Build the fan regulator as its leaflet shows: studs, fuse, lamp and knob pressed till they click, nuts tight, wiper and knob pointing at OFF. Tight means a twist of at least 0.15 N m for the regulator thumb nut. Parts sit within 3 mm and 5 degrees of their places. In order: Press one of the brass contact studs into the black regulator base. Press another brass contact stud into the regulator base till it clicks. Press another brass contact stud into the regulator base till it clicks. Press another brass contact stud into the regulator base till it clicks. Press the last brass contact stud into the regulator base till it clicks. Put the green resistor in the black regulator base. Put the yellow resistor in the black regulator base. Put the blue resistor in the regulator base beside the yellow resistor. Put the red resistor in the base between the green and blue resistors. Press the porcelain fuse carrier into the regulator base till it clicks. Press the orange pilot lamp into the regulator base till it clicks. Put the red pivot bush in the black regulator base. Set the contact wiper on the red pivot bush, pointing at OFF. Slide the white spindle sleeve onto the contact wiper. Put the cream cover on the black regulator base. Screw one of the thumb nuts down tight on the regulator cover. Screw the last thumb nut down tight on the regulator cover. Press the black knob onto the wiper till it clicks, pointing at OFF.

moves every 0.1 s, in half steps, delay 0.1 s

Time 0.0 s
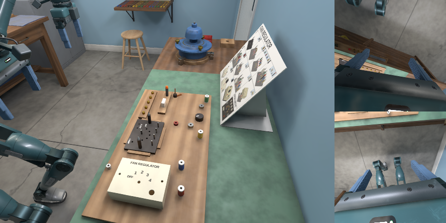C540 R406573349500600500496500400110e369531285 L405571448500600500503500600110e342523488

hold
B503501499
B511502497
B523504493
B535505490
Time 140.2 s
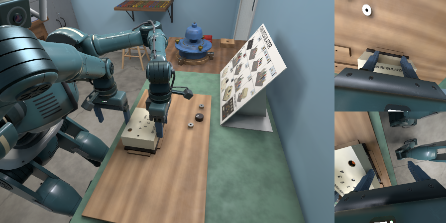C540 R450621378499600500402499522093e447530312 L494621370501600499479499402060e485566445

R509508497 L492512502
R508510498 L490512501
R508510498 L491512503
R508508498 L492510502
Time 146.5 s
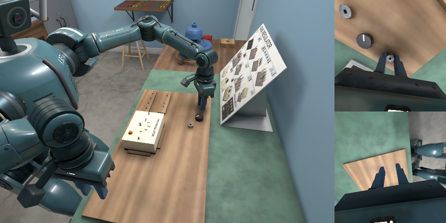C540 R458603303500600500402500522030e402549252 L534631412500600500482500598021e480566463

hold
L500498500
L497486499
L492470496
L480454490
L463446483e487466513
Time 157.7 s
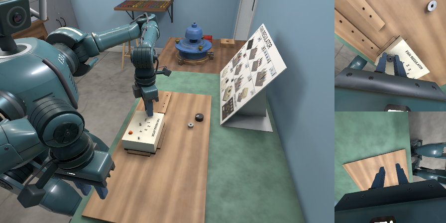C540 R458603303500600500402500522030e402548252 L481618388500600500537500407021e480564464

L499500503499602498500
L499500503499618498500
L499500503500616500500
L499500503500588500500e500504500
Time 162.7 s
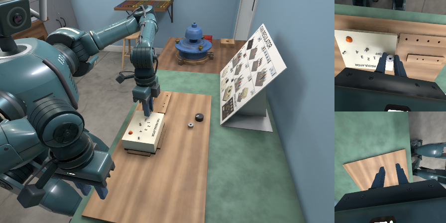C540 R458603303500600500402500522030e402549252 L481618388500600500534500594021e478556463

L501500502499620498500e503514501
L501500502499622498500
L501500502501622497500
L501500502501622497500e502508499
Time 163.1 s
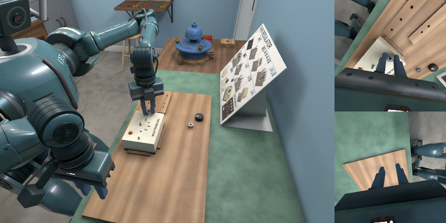C540 R458603303500600500402500522030e402548252 L481618388500600500598500521021e479560464

L501500502501622497500
L501500502499622498500
L501500502499622498500
L501500502499620498500e501506502
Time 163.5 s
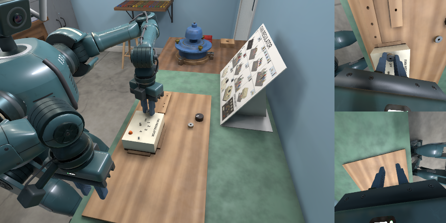C540 R458603303500600500402500522030e402549252 L481618388500600500584500446021e479563464

L501498502499620498500
L501498502499622496500
L501498502499622496500
L501498502499622498500e501506502
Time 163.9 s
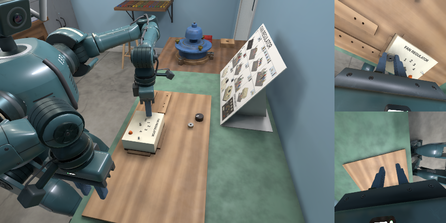C540 R458603303500600500402500522030e402549252 L481618388500600500499500400021e480565464

L501498502499622498500
L501498502499622498500
L501500502499614498500
L501498502499572498500
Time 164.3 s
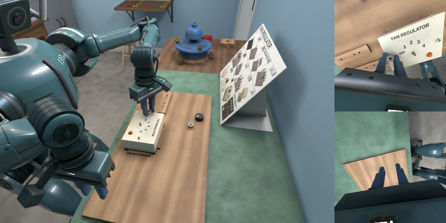C540 R458603303500600500402500522030e402549252 L481618388500600500422500438021e480567464

hold
hold
hold
L501498502500450500510e497484499
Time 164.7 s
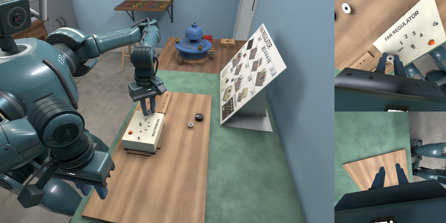C540 R458603303500600500402500522030e402549252 L481618388500600500410500456021e480569464

L501498502501400502507
L501498502501378502500
L500500500501378502500
L500500500501380502500e497484499
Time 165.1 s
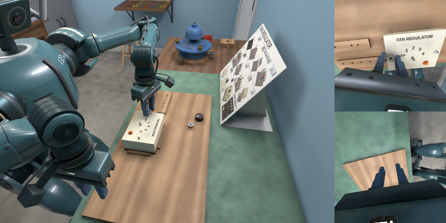C540 R458603303500600500402500522030e402549252 L481618389500600500459500409028e480567464

L500500500501378502500
L500500500501378502500
L500500500501378502500
L500500500501378502500e497484499
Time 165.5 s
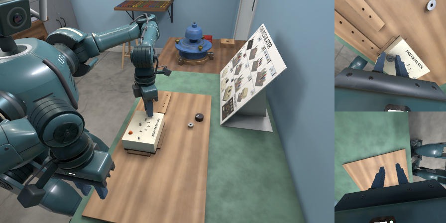C540 R458603303500600500402500522030e402549252 L481618389500600500535500406028e479564464

L500500500501378502500
L499500498501380502500
L500500500501380502500e498486494
L500500500501378502500
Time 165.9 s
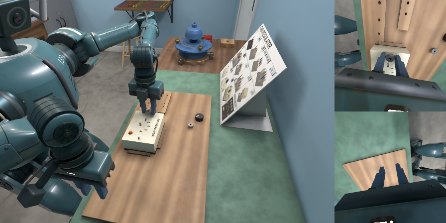C540 R458603303500600500402500522030e402549252 L481618388500600500598500480028e479562464

L500500500501378502500
L500500500501378502500e497484497
L500500500501378502500
L500500500501380502500
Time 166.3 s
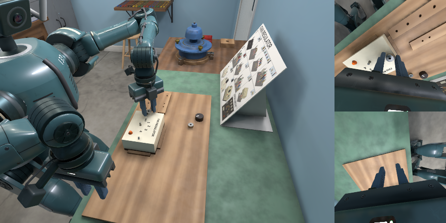C540 R458603303500600500402500522030e402549252 L481618389500600500577499564028e478559464

L500500500501380502500e496482499
L500500500501378502500
L499498498500378500500
L499500498500378500500e496482499
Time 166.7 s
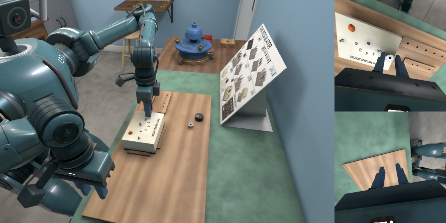C540 R458603303500600500402500522030e402549252 L481618389500600500498500600028e478555463

L498500501501378502500
L500500500501380502500e494478500
L500500500501396502490
L500500500500478500500
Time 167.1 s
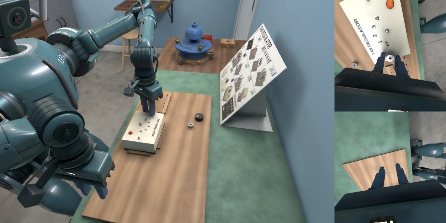C540 R458603303500600500402500522030e402549252 L481618389500600500422500562028e477551462

L500500500499568498500
L500500500499612498500e504516505
L500500500499620498500
L500500500499622498500
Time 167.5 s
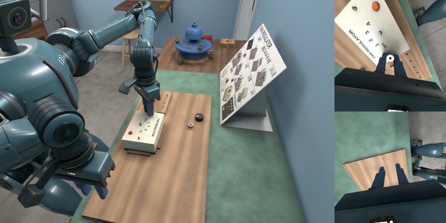C540 R458603303500600500402500522030e402549252 L481618388500600500457500590021e477553463

L500500500499622498500e505518503
L500500500500622500500
L501500502499622498500e502512506
L501500502499622498500
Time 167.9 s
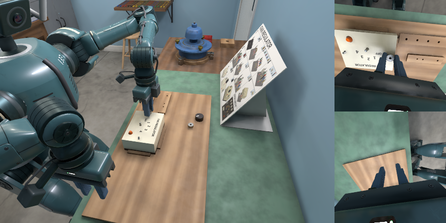C540 R458603303500600500402500522030e402549252 L481618388500600500544500590021e478557463

L501500502499622498500
L501500502500620500500e503512501
L501500502499620498500
L501500502499622498500
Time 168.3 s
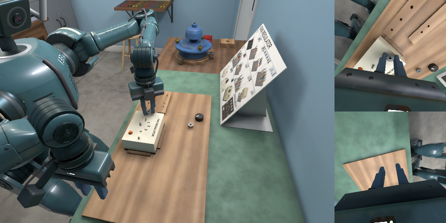C540 R458603303500600500402500522030e402549252 L481618388500600500598500522021e479560464

L501500502501622497500e503510501
L501500502501622497500
L501500502499622498500
L501500502499620498500e501510504
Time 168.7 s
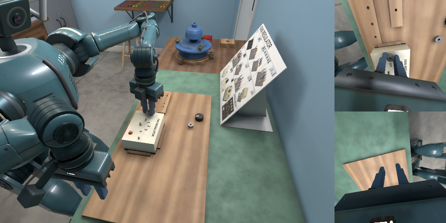C540 R458603303500600500402500522030e402549252 L481618388500600500577500437021e479563464

L501500502499620496500
L503500501499622496500
L503500501499622498500e501508502
L503500501499622498500
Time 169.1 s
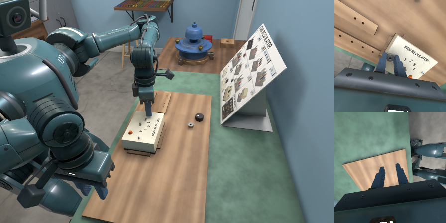C540 R458603303500600500402500522030e402549252 L481618388500600500499500400021e480565464

L503500501499622496500
L503500501499622496500e501508502
L503500501499612498500
L501500502499570498500
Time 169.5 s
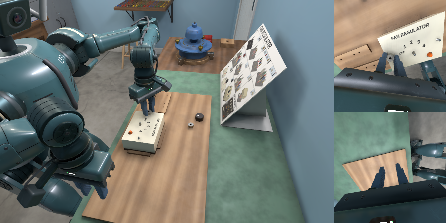C540 R458603303500600500402500522030e402549252 L481618388500600500428500430021e480567464

L501500502500528500500
hold
hold
L503500501500448500510
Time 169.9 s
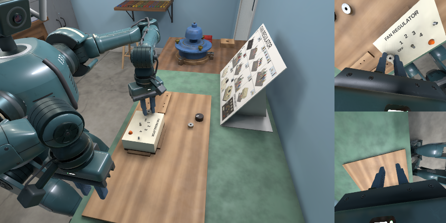C540 R458603303500600500402500522030e402549252 L481618388500600500410500457021e480568464

L503500501501398502507e498488501
L501500502501378502500
L500500500501378502500
L500500500501378502500e497484499
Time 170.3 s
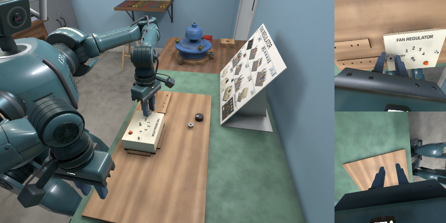C540 R458603303500600500402500522030e402549252 L481618389500600500459500409028e480567464

L500498500501378502500
L499498498501378502500
L500500500501378502500
L500500500501380502500e497486499
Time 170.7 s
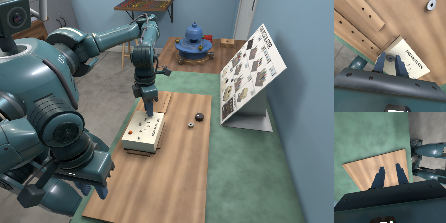C540 R458603303500600500402500522030e402549252 L481618388500600500546500411028e479564464

L500500500501380502500
L499500498501378502500
L500500500501378502500e497486499
L498500501501378502500
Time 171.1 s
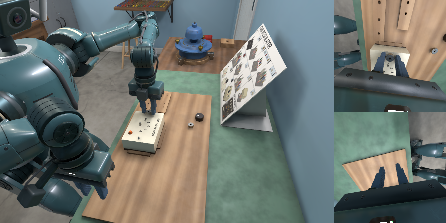C540 R458603303500600500402500522030e402549252 L481618388500600500598500480028e479562464

L498500501501378502500
L500500500501378502500e497484499
L502500499501380502500
L500500500501380502500
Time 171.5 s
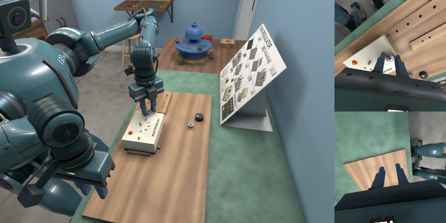C540 R458603303500600500402500522030e402549252 L481618389500600500577500564028e478559464

L500500500501378502500e496482499
L500500500501378502500
L499500498500378500500
L500500500501378502500e495482497
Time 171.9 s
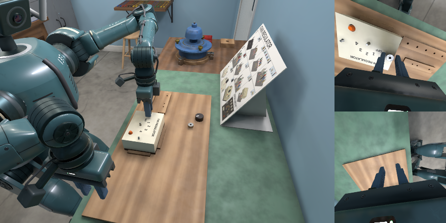C540 R458603303500600500402500522030e402549252 L481618389500600500498500600028e478555463

L500498500501380502500
L500500500501380502500
L500500500500396500490e495482497
L500500500500478500500
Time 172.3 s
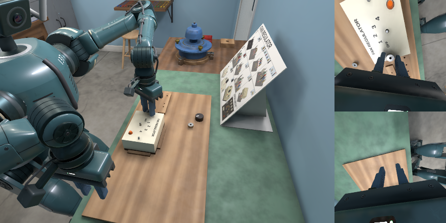C540 R458603303500600500402500522030e402549252 L481618389500600500422500562027e477552463

L498500501499566498500
L500500500499612498500
L500500500499622498500e503516503
L500500500500622500500
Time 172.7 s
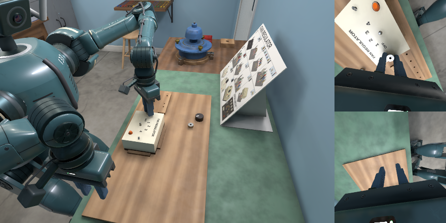C540 R458603303500600500402500522030e402549252 L481618388501600500458500591021e477553463

L500500500500622500500
L500500500499622498500e503512503
L501500502499620498500
L501500502499620498500
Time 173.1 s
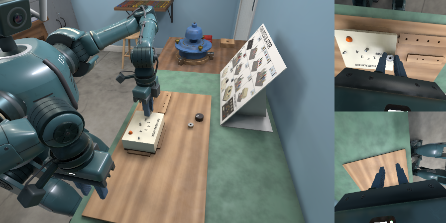C540 R458603303500600500402500522030e402549252 L481618388500600500544500590021e478557463

L501500502499622498500
L501500502499622498500e503512501
L501500502499622498500
L501500502501622497500
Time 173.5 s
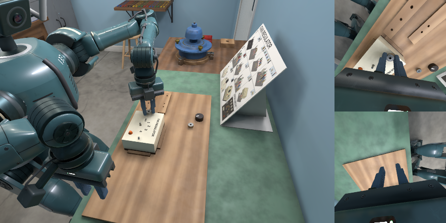C540 R458603303500600500402500522030e402549252 L481618388500600500598500521021e479560464

L501500502501622497500e502508499
L501500502499620498500
L501500502499620498500
L501500502499622498500
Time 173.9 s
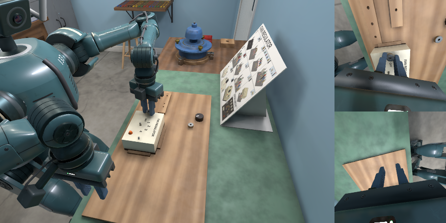C540 R458603303500600500402500522030e402549252 L481618388500600500578500437021e479563464

L503500501499622496500e501508502
L503500501499622496500
L503500501499622496500
L503500501499622498500e501508502
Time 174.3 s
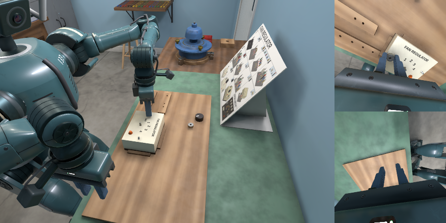C540 R458603303500600500402500522030e402549252 L481618388500600500510500401021e480565464

L503500501499620498500
L503500501499620498500
L503500501499614498500
L503500501499572498500e499500504
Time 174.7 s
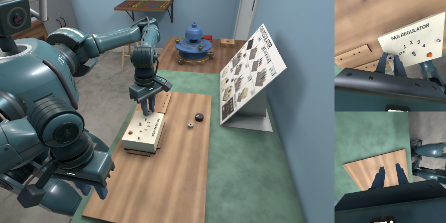C540 R458603303500600500402500522030e402549252 L481618388500600500422500438021e480568463

L503500501499526498500
L503500501499504498500
hold
L503500501500492500510
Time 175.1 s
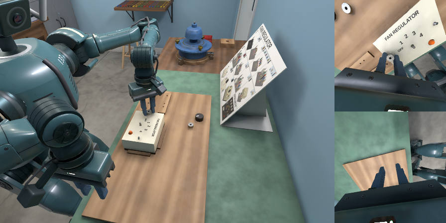C540 R458603303500600500402500522030e402549252 L481618388500600500410500456021e480568464

L503498501500458500507
L500498500500422500500
L498500501500404500500
L500500500501400502500e498488501
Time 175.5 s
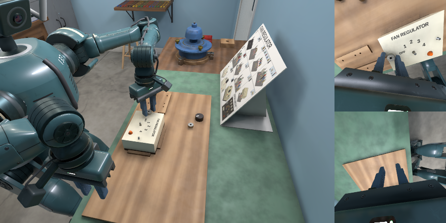C540 R458603303500600500402500522030e402549252 L481618389500600500433500426028e480568464

L500500500501400502500
L499500498501400502500
L500500500501400502500
L500500500501400502500e498488501
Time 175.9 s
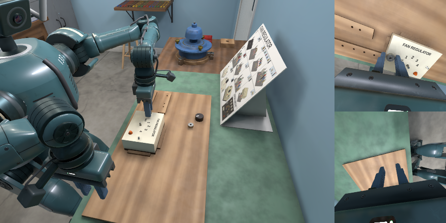C540 R458603303500600500402500522030e402549252 L481618388500600500501500400028e480566464

L500500500501400502500
L500500500500408500473
L500500500500442500500
L500500500500478500500
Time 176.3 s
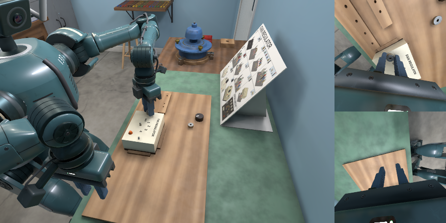C540 R458603303500600500402500522030e402549252 L481618388500600500563499423021e479564464

hold
L500500500500506500500
L500500500500532500500e499496498
L500500500500558500500
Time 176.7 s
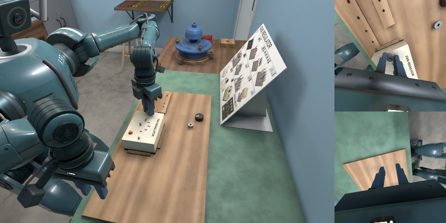C540 R458603303500600500402500522030e402549252 L481618388500600500566499425020e479564464

L500500500500572500500
L500500500499574498500
L500500500499568498500
L501500502499564498500
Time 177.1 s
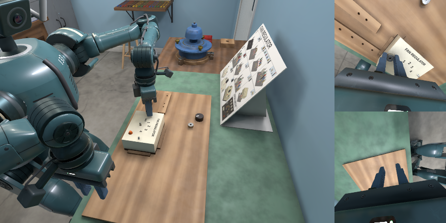C540 R458603303500600500402500522030e402549252 L481618388500600500523500403020e480565464

L501500502499562498500e499498498
L501500502500558500500
L501500502500536500500
L501500502500514500500
